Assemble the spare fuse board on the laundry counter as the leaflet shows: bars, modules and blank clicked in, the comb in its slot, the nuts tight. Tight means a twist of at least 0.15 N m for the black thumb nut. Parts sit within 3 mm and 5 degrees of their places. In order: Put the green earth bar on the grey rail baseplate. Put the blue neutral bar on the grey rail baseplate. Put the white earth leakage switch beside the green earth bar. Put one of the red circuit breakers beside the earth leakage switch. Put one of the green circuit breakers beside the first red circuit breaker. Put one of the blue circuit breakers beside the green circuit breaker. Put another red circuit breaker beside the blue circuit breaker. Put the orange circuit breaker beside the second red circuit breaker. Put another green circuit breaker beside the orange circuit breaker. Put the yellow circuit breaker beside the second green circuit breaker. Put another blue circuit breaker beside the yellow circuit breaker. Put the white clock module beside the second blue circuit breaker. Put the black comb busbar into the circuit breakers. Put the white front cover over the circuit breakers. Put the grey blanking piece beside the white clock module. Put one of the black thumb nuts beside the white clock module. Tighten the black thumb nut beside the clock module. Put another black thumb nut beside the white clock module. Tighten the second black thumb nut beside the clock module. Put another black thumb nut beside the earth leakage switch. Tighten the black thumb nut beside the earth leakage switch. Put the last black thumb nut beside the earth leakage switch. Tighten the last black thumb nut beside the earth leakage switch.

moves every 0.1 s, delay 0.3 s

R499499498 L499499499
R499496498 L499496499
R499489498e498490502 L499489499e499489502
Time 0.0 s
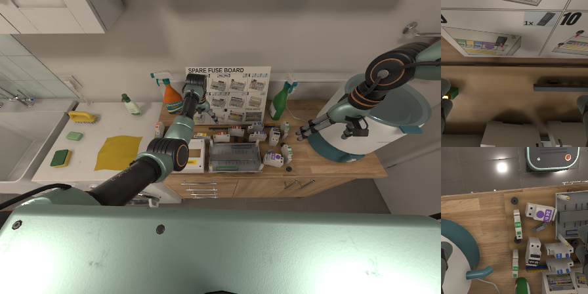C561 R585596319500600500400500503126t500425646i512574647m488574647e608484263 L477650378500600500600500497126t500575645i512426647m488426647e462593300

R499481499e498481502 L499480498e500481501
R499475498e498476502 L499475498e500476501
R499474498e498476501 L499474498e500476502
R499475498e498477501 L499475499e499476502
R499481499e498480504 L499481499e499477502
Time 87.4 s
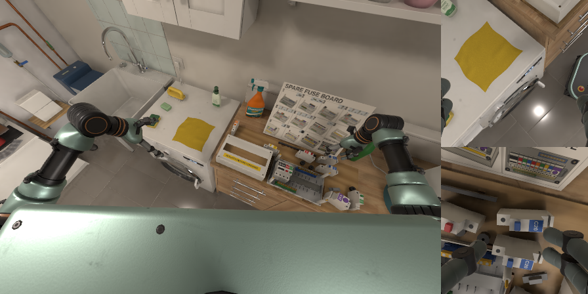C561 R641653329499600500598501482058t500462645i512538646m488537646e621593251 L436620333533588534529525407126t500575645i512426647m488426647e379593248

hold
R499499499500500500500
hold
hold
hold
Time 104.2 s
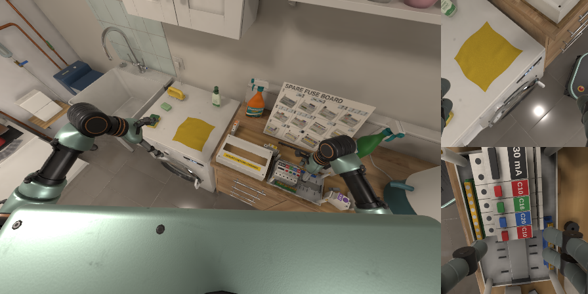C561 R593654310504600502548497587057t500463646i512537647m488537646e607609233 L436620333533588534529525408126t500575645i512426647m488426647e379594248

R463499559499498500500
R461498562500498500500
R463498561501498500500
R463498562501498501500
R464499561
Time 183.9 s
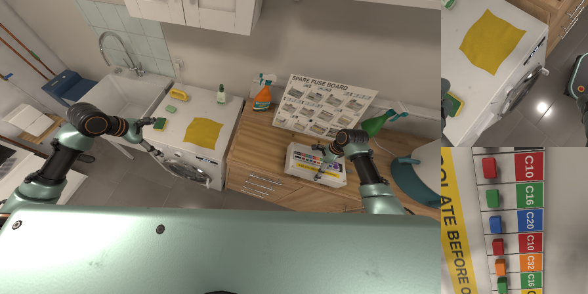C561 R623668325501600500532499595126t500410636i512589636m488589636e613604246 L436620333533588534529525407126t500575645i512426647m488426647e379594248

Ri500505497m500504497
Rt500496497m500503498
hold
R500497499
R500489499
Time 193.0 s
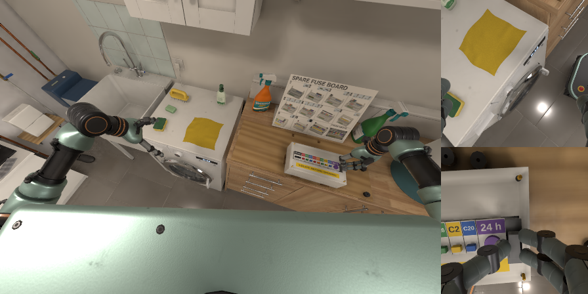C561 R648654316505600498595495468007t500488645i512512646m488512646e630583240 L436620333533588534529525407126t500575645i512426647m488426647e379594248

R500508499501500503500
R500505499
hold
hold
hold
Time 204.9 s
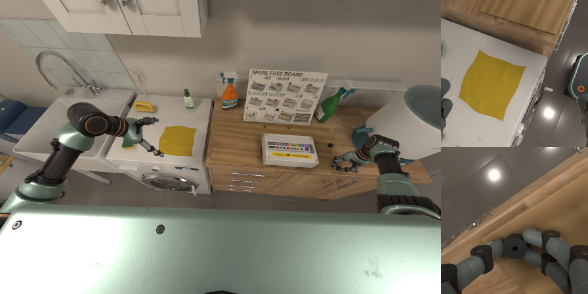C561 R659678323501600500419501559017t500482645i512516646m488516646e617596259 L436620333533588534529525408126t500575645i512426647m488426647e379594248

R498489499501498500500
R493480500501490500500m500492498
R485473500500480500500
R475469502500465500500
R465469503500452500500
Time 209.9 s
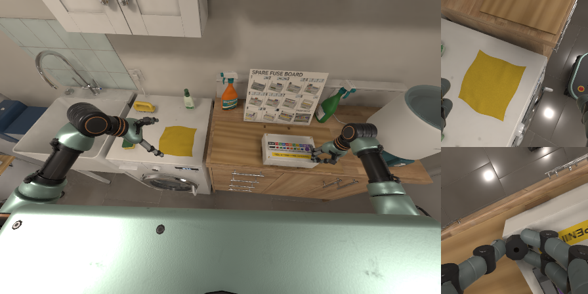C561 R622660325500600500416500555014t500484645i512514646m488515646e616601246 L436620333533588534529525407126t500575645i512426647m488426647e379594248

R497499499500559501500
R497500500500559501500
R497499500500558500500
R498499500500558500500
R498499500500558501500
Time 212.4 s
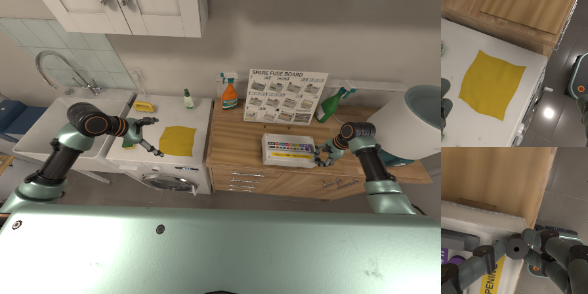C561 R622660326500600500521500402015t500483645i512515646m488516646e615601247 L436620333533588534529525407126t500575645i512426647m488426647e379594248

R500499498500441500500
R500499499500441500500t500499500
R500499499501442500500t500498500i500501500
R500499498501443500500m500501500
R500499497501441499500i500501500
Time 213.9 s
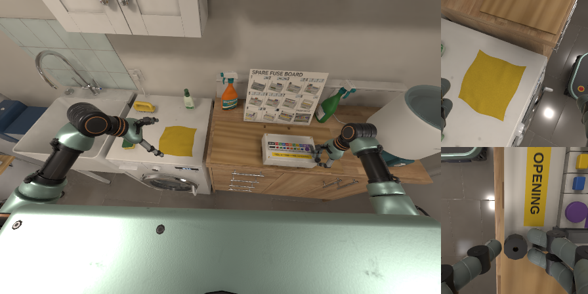C561 R622660326500600501490499600026t500478646i512521646m488521646e616601246 L436620333533588534529525407126t500575645i512426647m488426647e379594248

R501499499500442500500
R501499500500442499500
R500499500500442499500
R499499500500441500500
R499499500501441500500
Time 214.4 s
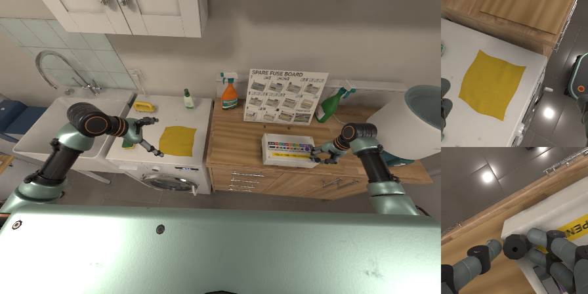C561 R622660326499600500409499542026t500478646i512521646m488521646e616601246 L436620333533588534529525407126t500575645i512426647m488426647e379594248

R499499499501442500500
R500499499501442499500
R500499499500442499500
R499499499500446500500
R499499499500465500500
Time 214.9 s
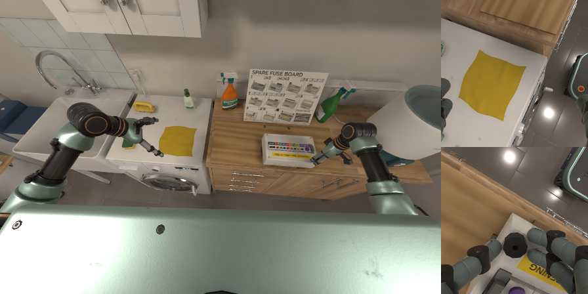C561 R622660326499600500418500443026t500478646i512521646m488521646e616601246 L436620333533588534529525407126t500575645i512426647m488426647e379594248

R499499499500486500500
hold
R500499499
Rt500504500i500496500m500497500
R500499500501501500500t500505500m500496500
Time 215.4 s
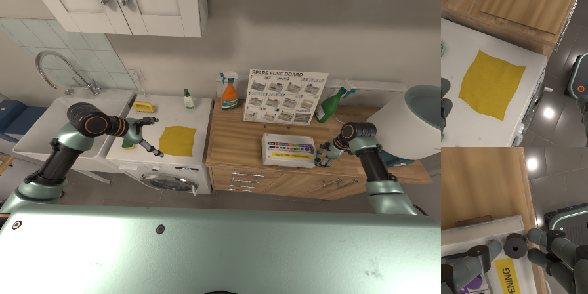C561 R622660326500600500477500403026t500478646i512521646m488521646e615601247 L436620333533588534529525407126t500575645i512426647m488426647e379594248

R500500500501503500500t500505500i500496500
R500500499500505500500t500504500i500496500m500496500
R500499498500509500500t500501499i500500501m500501500
R500499498500526500500t500504498i500498499m500498499
R501500498500545500500t500508497i500495498m500496499
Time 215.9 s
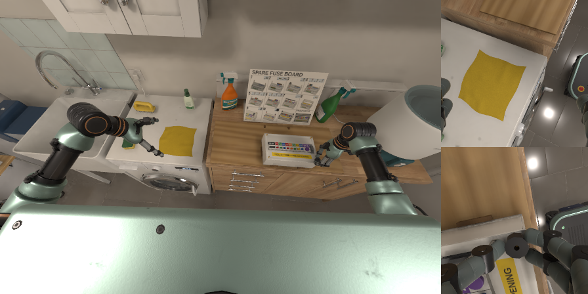C561 R622660327500600501474500403019t500482646i512518646m488518646e615601247 L436620333533588534529525407126t500575645i512426647m488426647e379594248

R501499498499555500500t500510496i500493497m500494498
R500499498499559501500t500506498i500496498m500497499
R500499498500559501500t500506498
R499499497500558500500t500507498i500495499m500497499
R499498497500557500500t500508497i500494498m500496499
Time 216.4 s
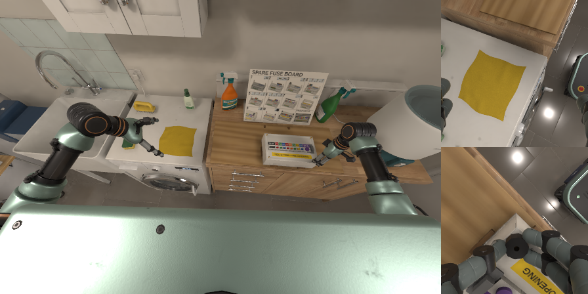C561 R622660326500600500420500439015t500484645i512516646m488516646e615601246 L436620333533588534529525407126t500575645i512426647m488426647e379594248

R499499498500559500500
R499499498500558501500t500509497i500494498m500495499
R498498498500558501500
R498499498499558501500
R498499498499557500500m500495498
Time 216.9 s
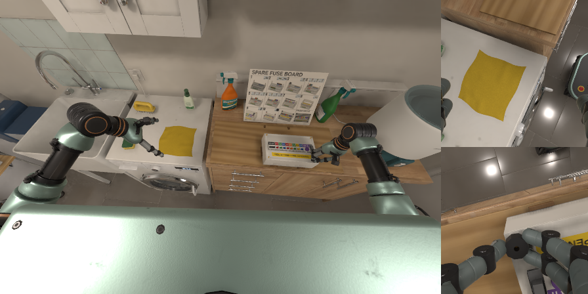C561 R622660326500600501412500547015t500484645i512516646m488516646e616601246 L436620333533588534529525407126t500575645i512426647m488426647e379594248

R498498499500559500500
R498499499500558500500
R498499499500558501500
R498498499500557501500
R498499500500558500500
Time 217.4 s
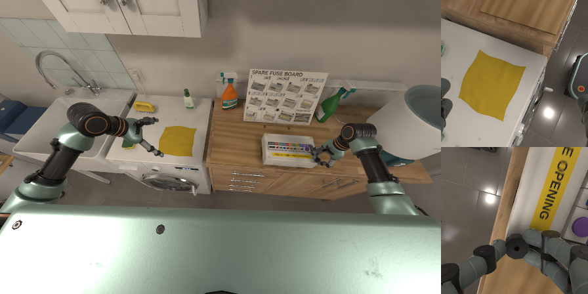C561 R622660325500600500487500599015t500484645i512516646m488515646e616601246 L436620333533588534529525407126t500575645i512426647m488426647e379594248

R498499500500559500500
R499498500500558500500
R499498500500557500500
R499499500500559500500
R499499500500558501500
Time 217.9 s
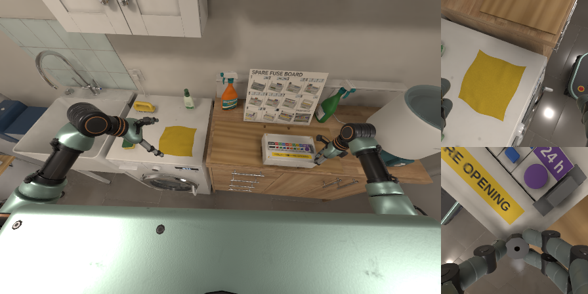C561 R621660326500600500578500563015t500484645i512516646m488516646e615601246 L436620333533588534529525407126t500575645i512426647m488426647e379594248

R500498500500558501500
R500498500500557500500
R500499500500557500500
R500499500500558500500
R501498499500559501500
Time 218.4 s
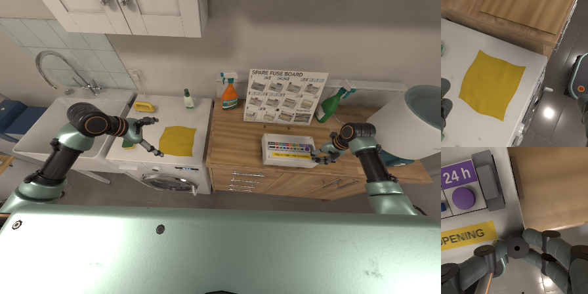C561 R621660326499600500593501464015t500484645i512516646m488516646e615601246 L436620333533588534529525407126t500575645i512426647m488426647e379594248

R501498499499553501500
R500499499499534500500
hold
hold
hold
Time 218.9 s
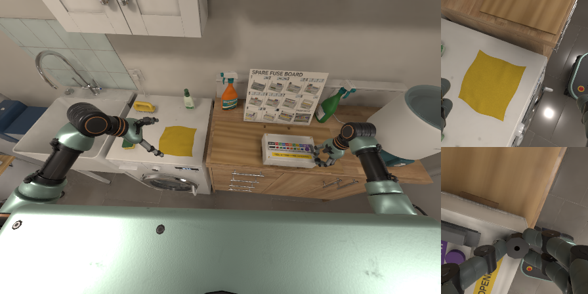C561 R622660326499600500522500402015t500484645i512516646m488516646e615601247 L436620333533588534529525407126t500575645i512426647m488426647e379594248

R500498498500498500500t500504499i500496499m500497499
R500498498500493500500t500501500i500500501m500500501
R499499498501474500500t500499500i500502500m500502500
R499499498501455500500t500497500i500503500m500503500
R499499498500445500500t500496499i500503499m500504499
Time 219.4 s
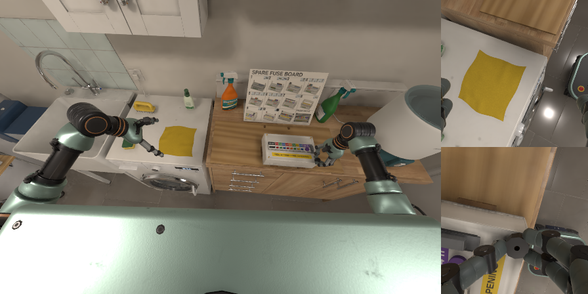C561 R622660326500600500519500402016t500484645i512517646m488516646e615601247 L436620333533588534529525407126t500575645i512426647m488426647e379594248

R500499498500442499500m500503500
R500499499501442500500t500498500m500501500
R500499498501442500500t500498500i500501500
R500499498500441500500m500501501
R500499498500442499500
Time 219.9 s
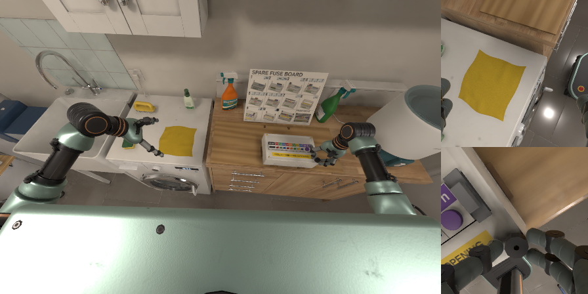C561 R621660326500600500586500449024t500480645i512520646m488520646e615601247 L436620333533588534529525407126t500575645i512426647m488426647e379594248

R500499499501442500500
R499499498501442500500
R500499498500441500500
R501499498500442499500
R501499499501442500500
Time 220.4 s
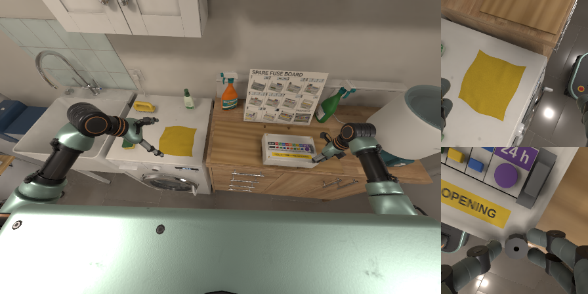C561 R621660326499600500587500549026t500478645i512521646m488521647e615601246 L436620333533588534529525407126t500575645i512426647m488426647e379594248

R500499499501442500500
R500499499500442499500
R501499499500442499500
R501499499500442500500
R500499499501442500500
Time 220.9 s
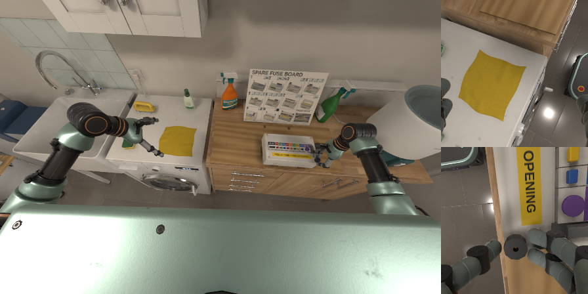C561 R622660326500600500501500600026t500478645i512521646m488521647e616601246 L436620333533588534529525407126t500575645i512426647m488426647e379594248

R500499499501442500500
R501499499500442499500
R501499500500442499500
R500499500500442500500
R499499500500442500500
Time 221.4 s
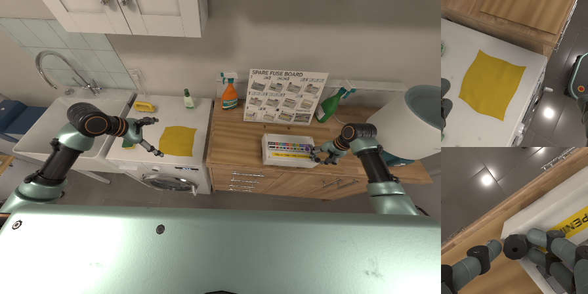C561 R622660326500600500414499551026t500478645i512521646m488521647e616601246 L436620333533588534529525407126t500575645i512426647m488426647e379594248

R499499500501442500500
R499499500501442500500
R499499499501442499500
R499499499501442499500
R499499499500446500500
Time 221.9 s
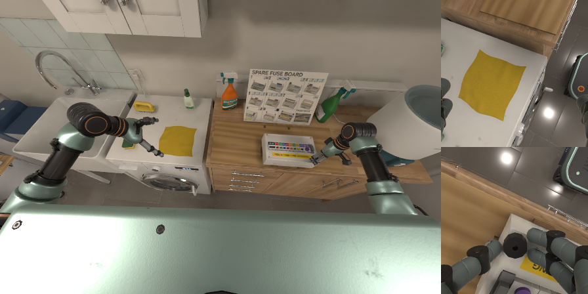C561 R622660326499600500412500452026t500478645i512521646m488521647e615601246 L436620333533588534529525407126t500575645i512426647m488426647e379594248

R500499499500465500500
R500499499500487500500
hold
hold
R500499499500502500500t500503501i500497501m500496500
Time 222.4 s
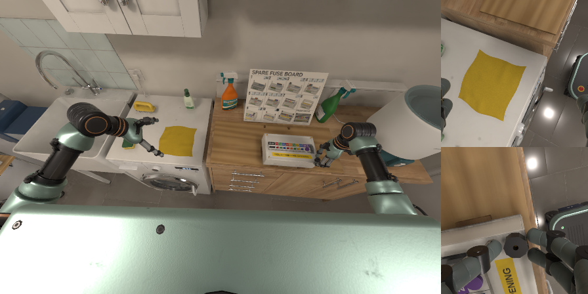C561 R622660326500600500476500403026t500478645i512521646m488521647e615601247 L436620333533588534529525407126t500575645i512426647m488426647e379594248

R500499500500503500500t500504501i500496501m500495500
R500499500500504500500t500504500i500496500m500495500
R500499499500509500500t500502500i500499500m500499500
R500499498500527500500t500504499i500497499m500497499
R500499498500545500500t500505498i500496498m500496498
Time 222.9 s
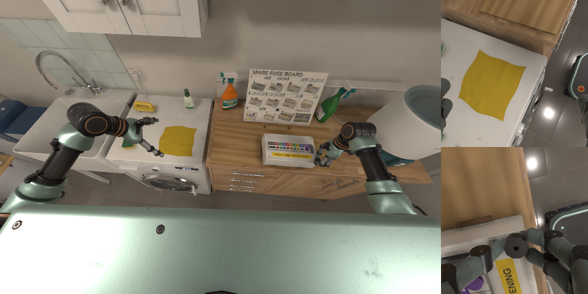C561 R622660327500600500474500403020t500481646i512518647m488518647e615601247 L436620333533588534529525407126t500575645i512426647m488426647e379594248

R500499498500556500500
R500499498500557500500t500505498i500497499m500497499
R500499498500557500500t500506498i500497499m500497499
R500499498500559501500i500496499
R500498498500559501500t500507498m500496499
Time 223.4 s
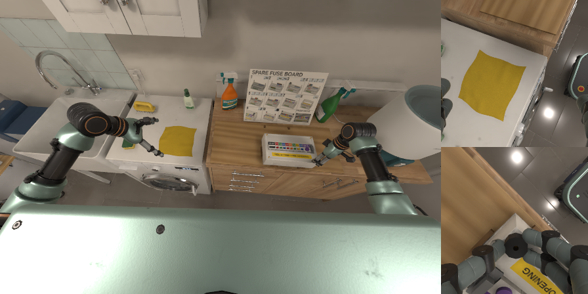C561 R622660326500600500420500439016t500483645i512516646m488515646e615601246 L436620333533588534529525407126t500575645i512426647m488426647e379594248

R500498498499558500500t500508497i500495499m500495499
R499499498499558500500i500494498
R498499498500558500500t500509497i500493498m500493498
R498498498500559500500
R498498498500558501500
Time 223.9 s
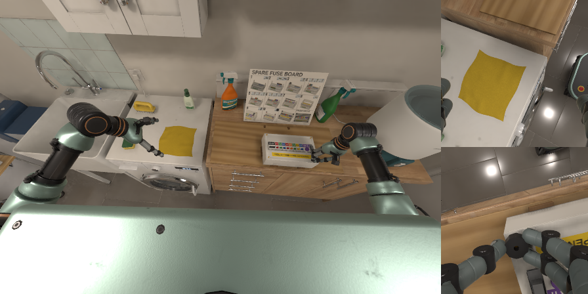C561 R622660326500600500407500538015t500484645i512516646m488515646e615601246 L436620333533588534529525407126t500575645i512426647m488426647e379594248

R498499498500557501500
R498499498500558500500
R498498499500559500500
R498498499500557500500
R498499499500557501500
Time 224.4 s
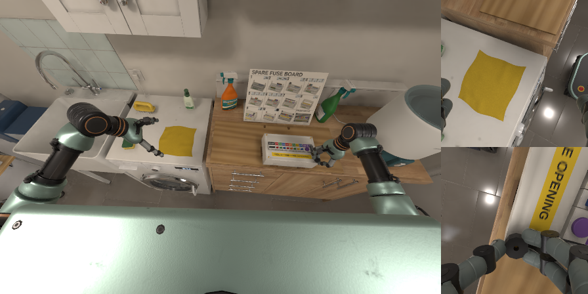C561 R622660325500600500486500599015t500484645i512516646m488515646e616601246 L436620333533588534529525407126t500575645i512426647m488426647e379594248

R498499500500558501500
R498498500500558500500
R499498500500557500500
R499499500500558500500
R499499500500558501500
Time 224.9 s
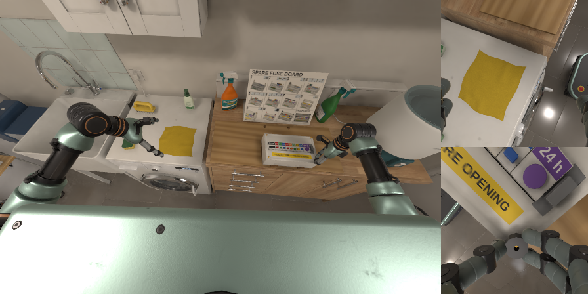C561 R621660326500600500578500562015t500484645i512516646m488515646e615601246 L436620333533588534529525407126t500575645i512426647m488426647e379594248

R499498500500557501500
R500498500500557501500
R500499500499559500500
R500498500499558500500
R500498500500558500500
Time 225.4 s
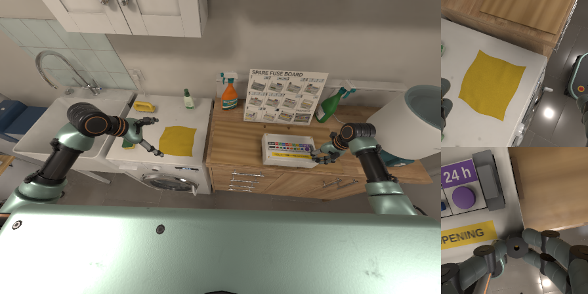C561 R621660326500600501594501465015t500484645i512516646m488515646e615601246 L436620333533588534529525407126t500575645i512426647m488426647e379594248

R500499499500554500500
R500498499500535500500t500507497m500494498
R500498499500514500500t500506497i500495498m500495498
Rt500505498
Rt500506498m500496499
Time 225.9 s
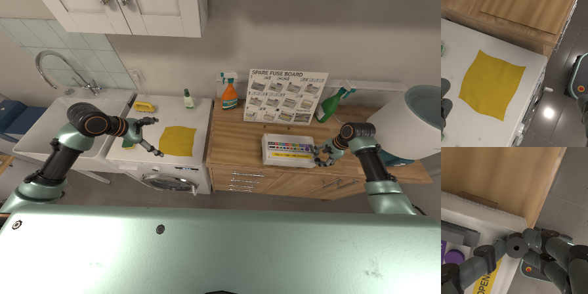C561 R621660326500600500522500402015t500484645i512516646m488515646e615601247 L436620333533588534529525407126t500575645i512426647m488426647e379594248

Rt500504498i500497499m500497499
R499499499500498500500t500502500i500499500m500499500
R499499498500493500500t500499500i500501500m500501500
R499498498500474500500t500498500i500502500m500502500
R499499498501453500500t500497500i500503500m500504500
R499499498501442500500t500497500i500504500m500504500
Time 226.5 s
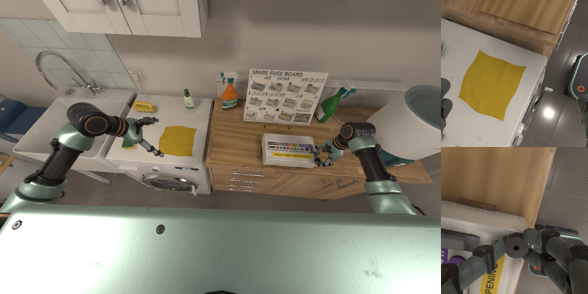C561 R622660326500600500519500402016t500483646i512517647m488516646e615601247 L436620333533588534529525407126t500575645i512426647m488426647e379594248

R500499498500441500500
R500499498500441499500m500502500
R500499498501440500500t500499500
R500499498501440500500m500501500
R500499498501440500500t500499500m500501500
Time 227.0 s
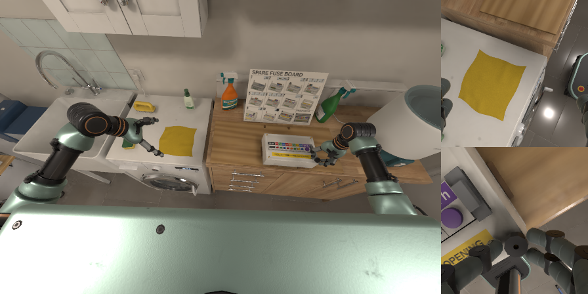C561 R621660326500600500587500451025t500479646i512521647m488520646e615601247 L436620333533588534529525407126t500575645i512426647m488426647e379594248

R500499498500441499500
R501499498500439499500
R501499499500439500500
R501499499501439500500
R501499499501440500500
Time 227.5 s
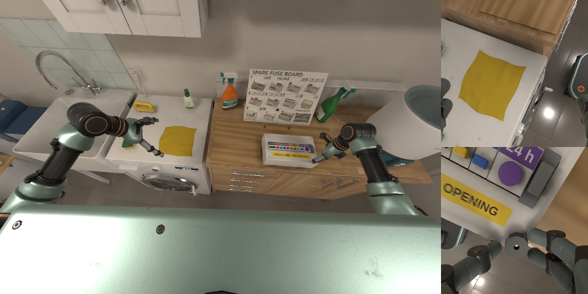C561 R621660326500600500585500553027t500478646i512521647m488521647e616601246 L436620333533588534529525407126t500575645i512426647m488426647e379594248

R502499499500441499500
R501499499500440499500
R500499500500440500500
R500499500500441500500
R500499501501440500500
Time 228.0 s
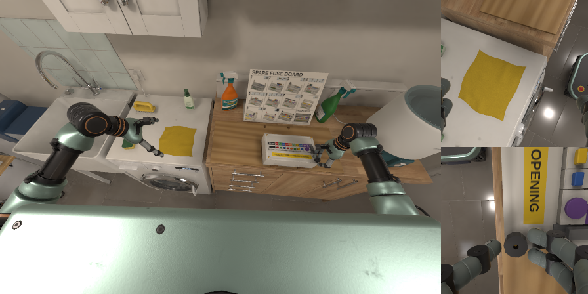C561 R622660326500600500493500600027t500478646i512521647m488521647e616601246 L436620333533588534529525407126t500575645i512426647m488426647e379594248

R500499501501440500500
R500499500501441499500
R499499500500440499500
R498499500500440499500
R498499500500440500500
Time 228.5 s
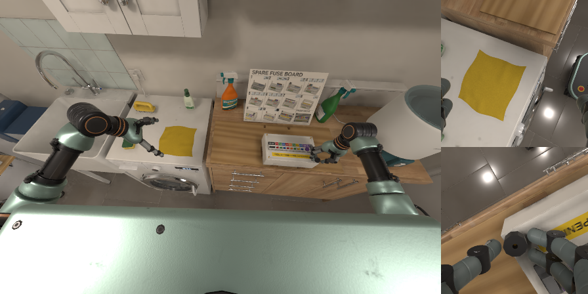C561 R622660326499600500409499542027t500478646i512521647m488521647e616601247 L436620333533588534529525407126t500575645i512426647m488426647e379594248

R498499499501440500500
R498499499501440500500
R498499499500445500500
R498499499500464500500
hold
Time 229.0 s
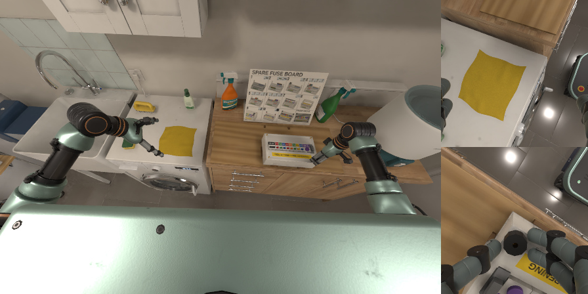C561 R622660327500600501420500440027t500478646i512521647m488521647e615601247 L436620333533588534529525407126t500575645i512426647m488426647e379594248

hold
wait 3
R501500498
hold
hold
hold
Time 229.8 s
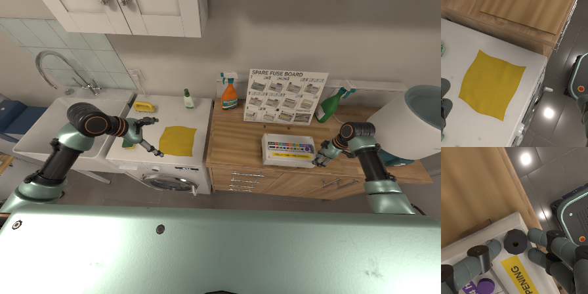C561 R621660327499600500452500412027t500478646i512521647m488521647e615602247 L436620333533588534529525407126t500575645i512426647m488426647e379594248

R500498499t500509500i500491500m500492500
R500498499500502500500t500503499i500498499m500498499
R499498499500503500500t500510497i500493498m500493498
R499499499500503500500t500516493i500488495m500488496
R499499499500503500500t500521491i500484494m500485495
R499498499500507500500i500484494m500489496
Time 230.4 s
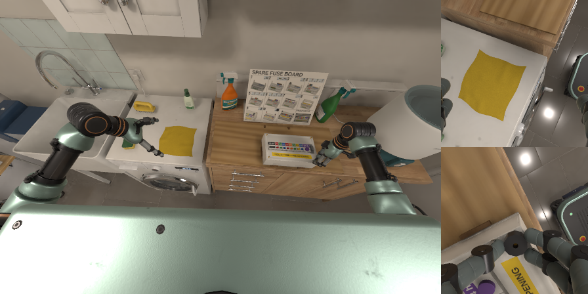C561 R621660326499600500450500413020t500481646i512518647m488517646e615601247 L436620333533588534529525407126t500575645i512426647m488426647e379594248

R500498499500525500500t500517493i500485495m500491497
R500498499500544500500t500518492i500484494m500490496
R500498499500554500500t500517493i500485495m500491497
R500498499500556500500t500513495i500488496m500494498
R501498499500557500500t500515493i500487495m500492497
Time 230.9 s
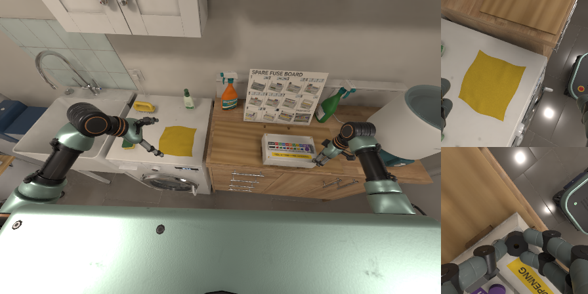C561 R622660327499600500429500429013t500484645i512517646m488512645e615601247 L436620333533588534529525407126t500575645i512426647m488426647e379594248

R501498499500556500500t500517492i500485494m500490496
R501498499500558500500t500513494i500488496m500494497
R500498498500557500500t500515494i500486496m500492497
R500498498500557501500t500517492i500485494m500490496
R500498498500556501500t500519491i500483493m500489495
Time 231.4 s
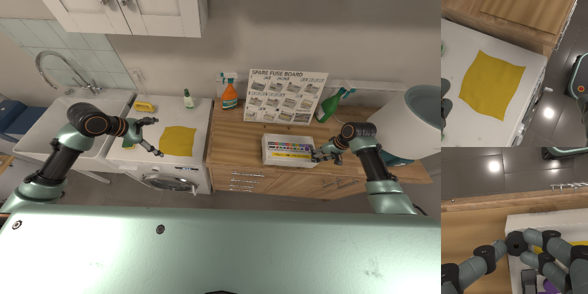C561 R622660327500600500402500522013t500484645i512517646m488512645e615601247 L436620333533588534529525407126t500575645i512426647m488426647e379594248

R500498498500558500500t500514494i500488495m500493497
R500498498500557500500t500513495i500489496m500494498
R500498498500556500500t500514494i500488495m500493497
R500498498499556500500t500516493i500486495m500491497
R500498498499556500500t500519492i500484494m500489496
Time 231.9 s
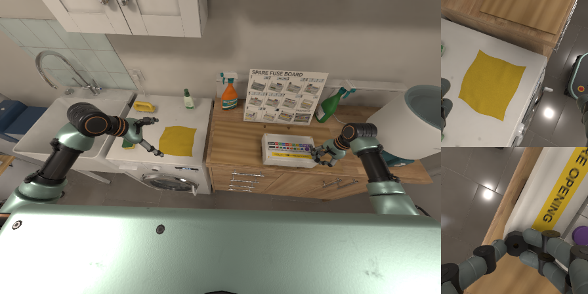C561 R622660326500600500469500595014t500484645i512517646m488512645e616601246 L436620333533588534529525407126t500575645i512426647m488426647e379594248

R500498498500558500500t500519491m500489495
R499498498500558500500
R499498498500557500500
R499498498500558500500
R499498498500557500500
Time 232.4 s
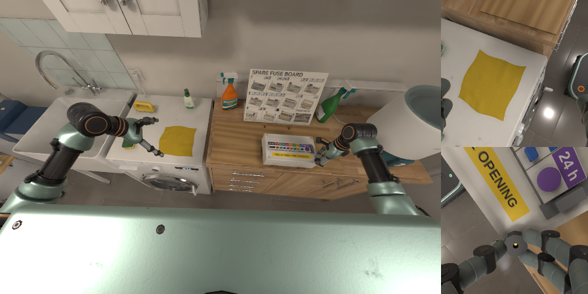C561 R622660325500600500564500577013t500484645i512516646m488512645e616601246 L436620333533588534529525407126t500575645i512426647m488426647e379594248

R499498499500557501500
R499498499500553501500
R499498501500535500500t500519491i500483493m500494498
R500499501500514500500m500497499
hold
